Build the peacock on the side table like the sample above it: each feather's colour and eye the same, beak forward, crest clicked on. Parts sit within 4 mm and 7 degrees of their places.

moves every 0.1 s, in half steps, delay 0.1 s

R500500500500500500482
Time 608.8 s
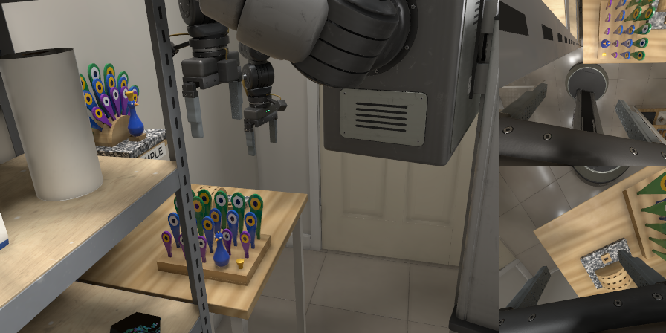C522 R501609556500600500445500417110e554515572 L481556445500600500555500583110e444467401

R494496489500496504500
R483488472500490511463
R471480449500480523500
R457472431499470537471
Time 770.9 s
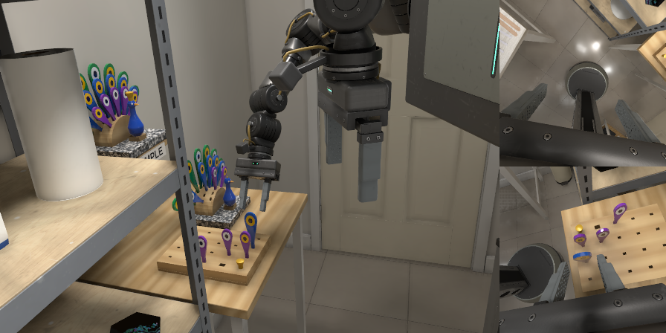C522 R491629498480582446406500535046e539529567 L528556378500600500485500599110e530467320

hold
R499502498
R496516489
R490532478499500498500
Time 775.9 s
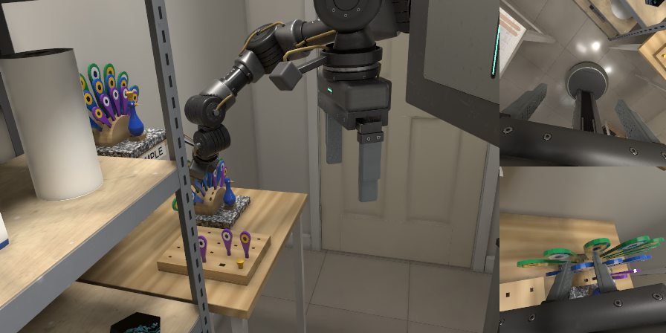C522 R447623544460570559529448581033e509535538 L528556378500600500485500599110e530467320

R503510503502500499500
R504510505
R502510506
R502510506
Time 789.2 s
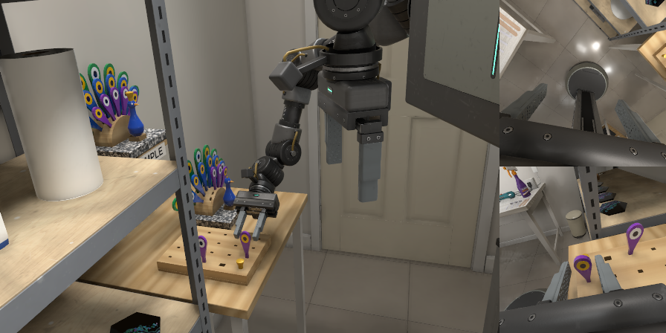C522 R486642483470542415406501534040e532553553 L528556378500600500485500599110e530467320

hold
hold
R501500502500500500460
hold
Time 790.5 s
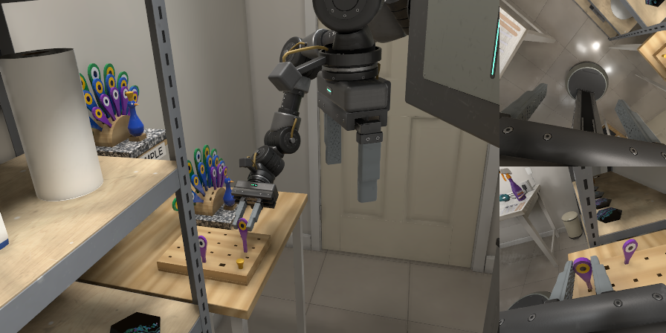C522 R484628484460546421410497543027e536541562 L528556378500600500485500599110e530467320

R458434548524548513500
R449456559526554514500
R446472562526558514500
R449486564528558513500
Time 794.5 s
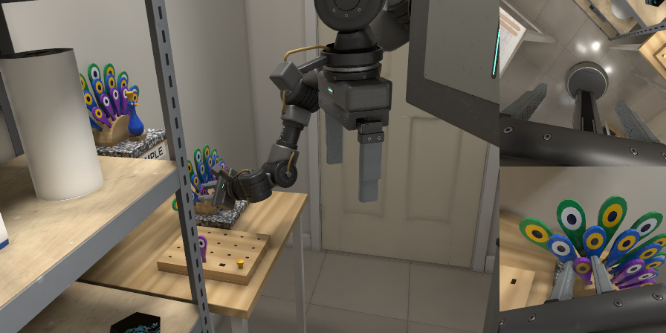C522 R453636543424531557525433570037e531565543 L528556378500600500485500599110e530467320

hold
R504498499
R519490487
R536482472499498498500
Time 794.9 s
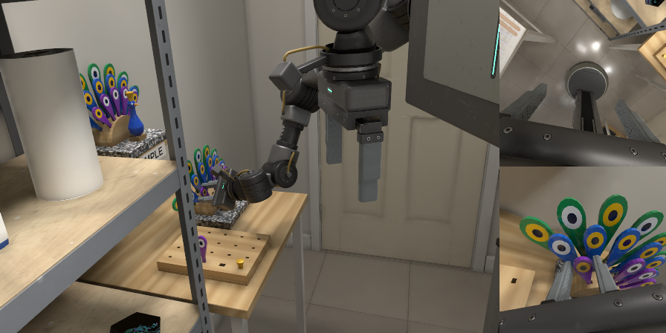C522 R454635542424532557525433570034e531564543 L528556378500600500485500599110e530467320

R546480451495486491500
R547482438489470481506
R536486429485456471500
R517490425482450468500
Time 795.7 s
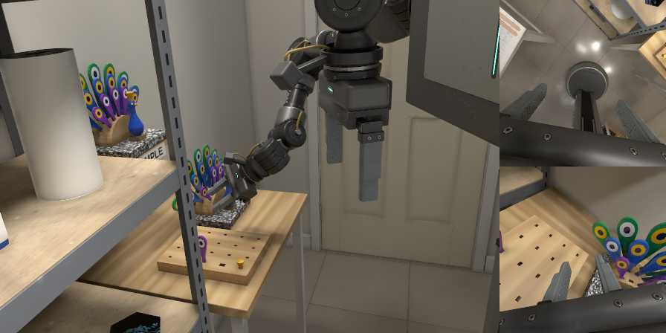C522 R463631515424565504462451578040e536544561 L529556378500600500485500599110e530467320

R498506430480446463500e478452504
R498506432480446463500
R498504430480446463500
R497504429480446463500
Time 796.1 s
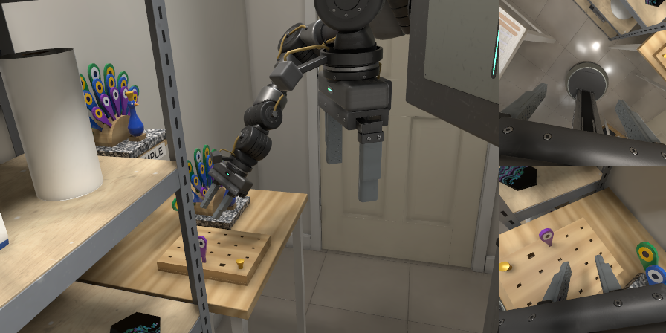C522 R462633501447579469425474561040e530537559 L529556378500600500485500599110e530467320

R495506429481452466500
R493508434485458471500
R494512449490468478500
R493514464493482488500
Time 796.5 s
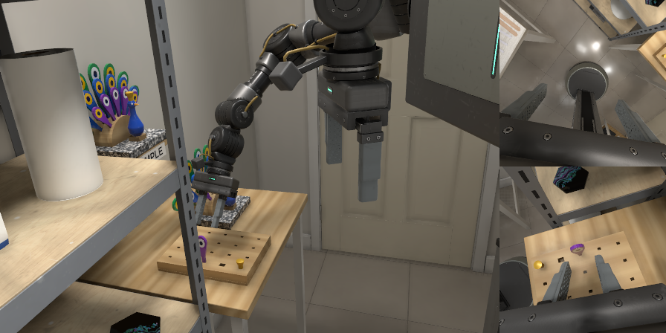C522 R461634488476582448407497537040e519537549 L528556378500600500485500599110e530467320

R499512481498492494500
hold
hold
hold
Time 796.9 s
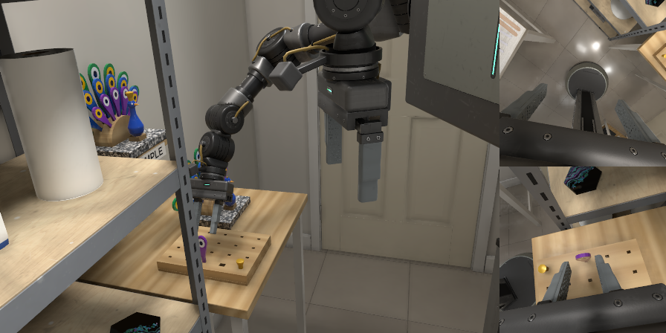C522 R461636486480582447406500534040e517538546 L528556378500600500485500599110e530467320

R494518489499500498500
R490534478
R490538474
R490528480
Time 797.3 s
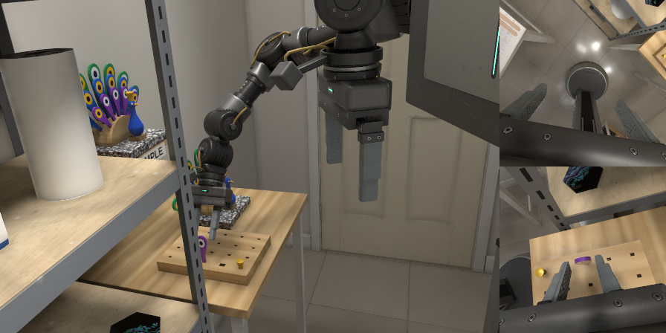C522 R459641482481582446406501534040e515542542 L528556378500600500485500599110e530467320

R496516489
hold
hold
R501498502500500500460
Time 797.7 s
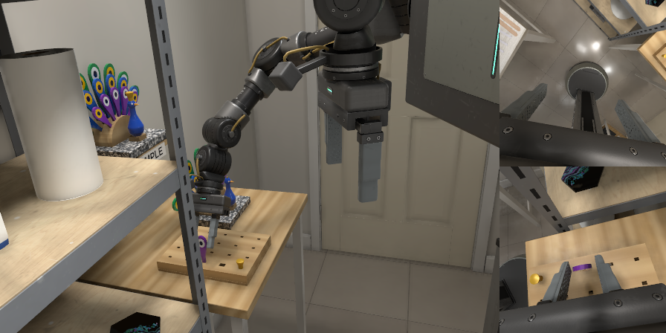C522 R459643481481582446406501534040e514544540 L528556378500600500485500599110e530467320

R500500500
hold
hold
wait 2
R500476500
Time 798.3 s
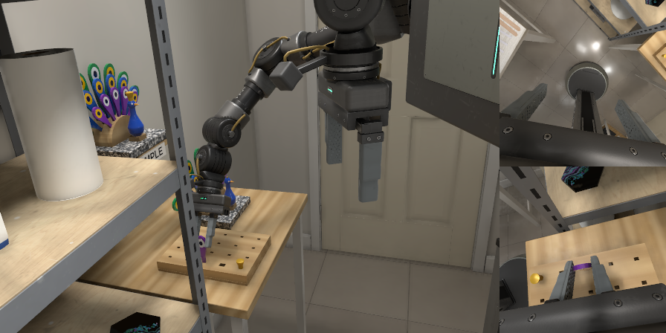C522 R458643481481582446406501534027e514544540 L528556378500600500485500599110e530467320

R501448502500502500500
R502420510503512501500
R506410521506524504500
R510410543508538505500
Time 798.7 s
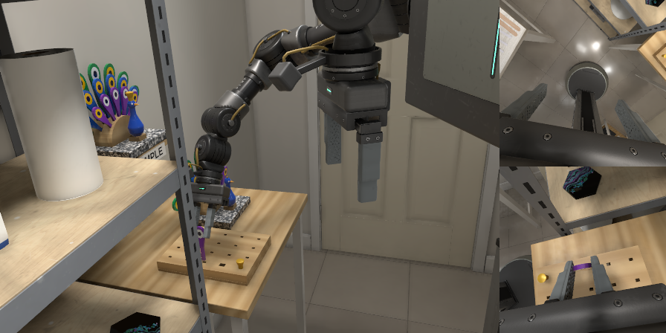C522 R459632482477583449408499539027e518535548 L528556378500600500485500599110e530467320

R514422565510550505500e548444567
R512436579513556506500e546456555
R508448585515560507500e542466544
R503464584515560507500
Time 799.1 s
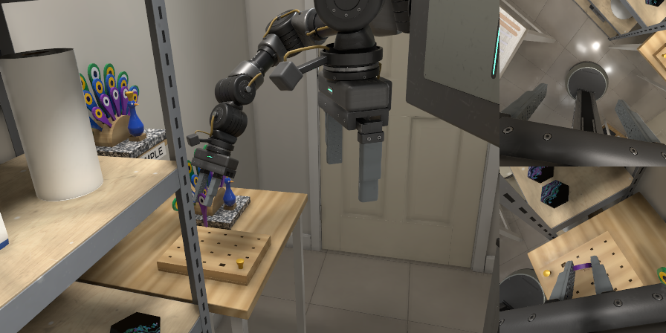C522 R461616496458585467428491569027e527526560 L529556378500600500485500599110e530467320

R500474587515562507500
R495484589515562507500
R491492591515562507500
R486502595517562506500
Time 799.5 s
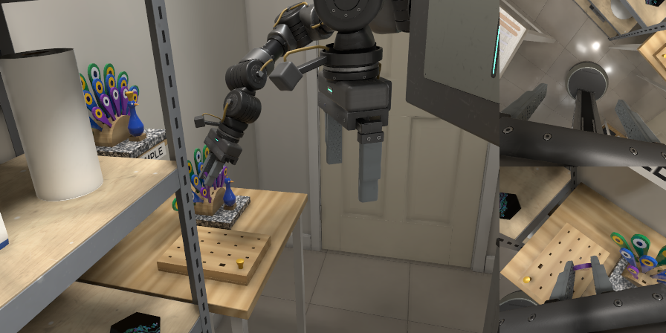C522 R461611514446584497464480591027e531524563 L529556378500600500485500599110e530467320

R484512595517562506500
R479524599515560507500e468514471
R478534602515558507500e464518466
R480540590512550504500
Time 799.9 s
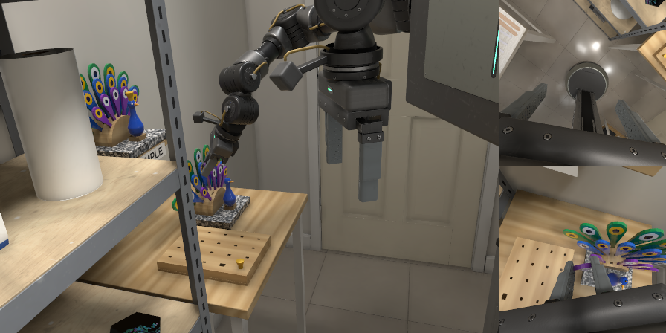C522 R458614534448580529506470595027e525526559 L528556378500600500485500599110e530467320

R485544576511540502500
R493540551507526502500
R498532529505514502500
R500520513
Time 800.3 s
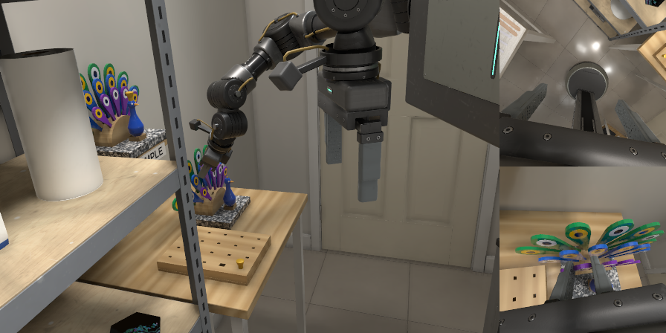C522 R456622548456577546530464588027e522531554 L528556378500600500485500599110e530467320

hold
hold
hold
R503504501
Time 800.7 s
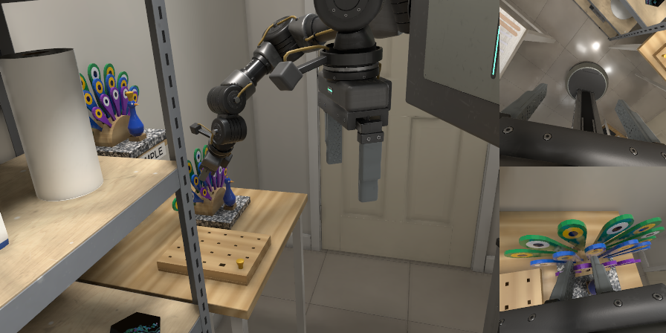C522 R456624549456576547531464588027e521532553 L528556378500600500485500599110e530467320

R503508503
R503510503
R503510503
R501510504
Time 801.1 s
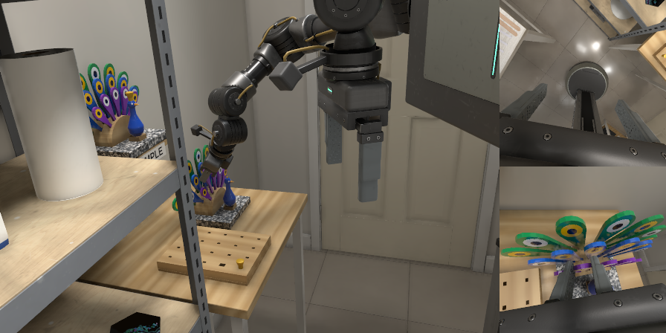C522 R456626549456576547531464588027e522532554 L528556378500600500485500599110e530467320

R501510504
R501510504
R501510504
R501510504
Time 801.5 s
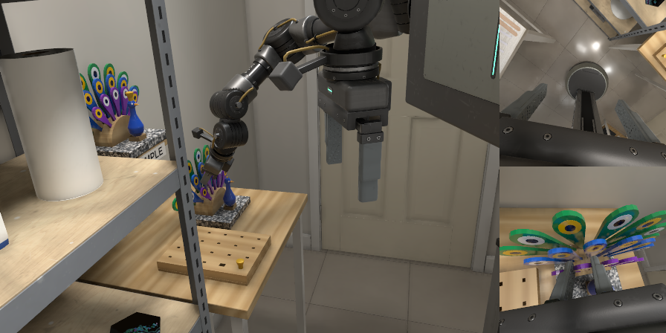C522 R456628550456576547531463588027e522533553 L528556378500600500485500599110e530467320

R501510502
R503512503502500499500
R503512503
R501512504
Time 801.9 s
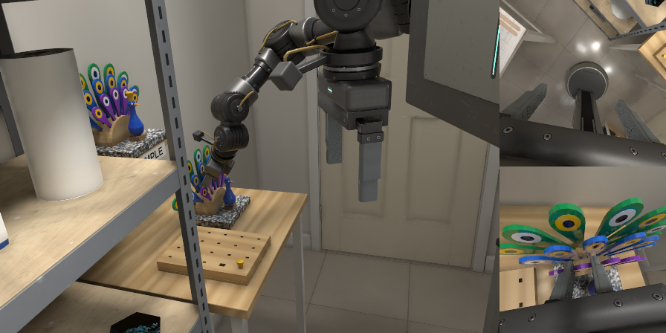C522 R457630551456576548531463587027e522535553 L528556378500600500485500599110e530467320

R501508502
R500504500
hold
R500500500
hold
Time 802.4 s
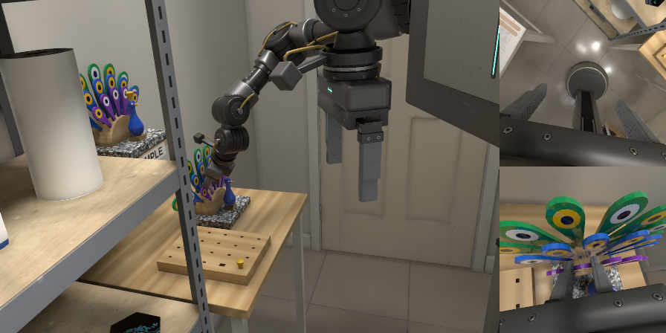C522 R457631551456576548531463587027e522535553 L528556378500600500485500599110e530467320

R500500500500500500510
R500500500500500500507
hold
hold
R504494494
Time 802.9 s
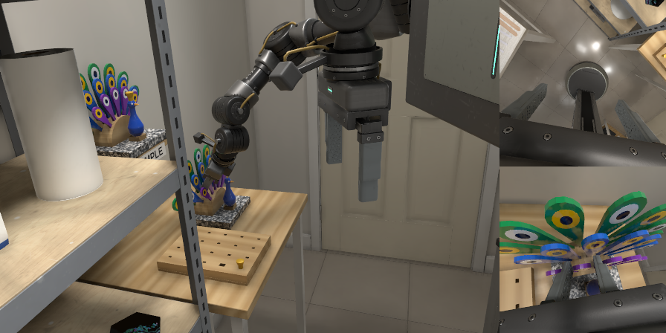C522 R457631552456576548531463587033e522535553 L528556378500600500485500599110e530467320

R515474482
R527456464498496501500
R542448446493484505500
R552458432488470509503
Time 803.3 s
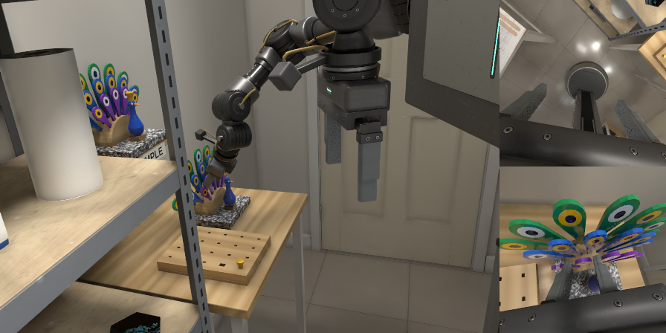C522 R460626546455576546529464588034e525532556 L528556378500600500485500599110e530467320

R551484419483460513500
R549508414480456514500e570502551
R542522416480456514500e571522542
R533526422480454516500e565534531
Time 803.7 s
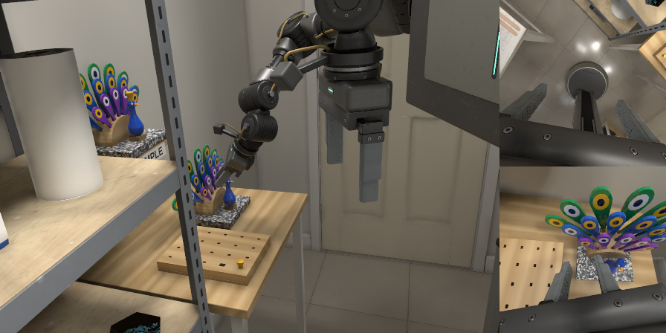C522 R471623530439576523506476597037e537532566 L529556378500600500485500599110e530467319

R530530421479452518500e554542519
R531534416476446522500
R532540409474442522500
R536544406474440522500
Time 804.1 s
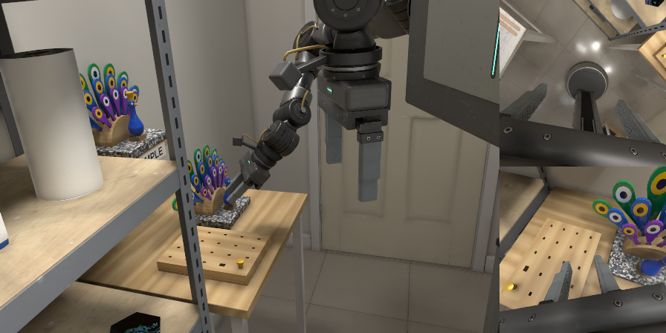C522 R477630512428569488474490596037e545541567 L528556378500600500485500599110e530467320

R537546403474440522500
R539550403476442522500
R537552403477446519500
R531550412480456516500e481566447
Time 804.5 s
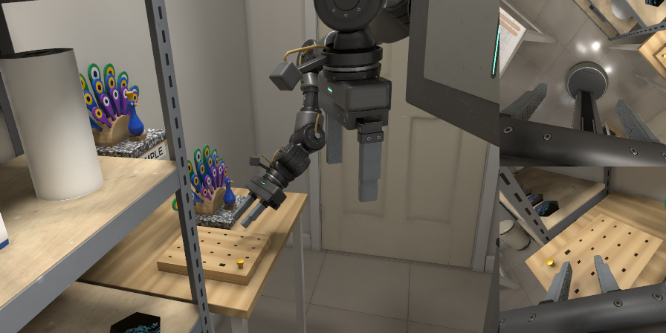C522 R484640493432553448439498579037e544554560 L528556378500600500485500599110e530467320

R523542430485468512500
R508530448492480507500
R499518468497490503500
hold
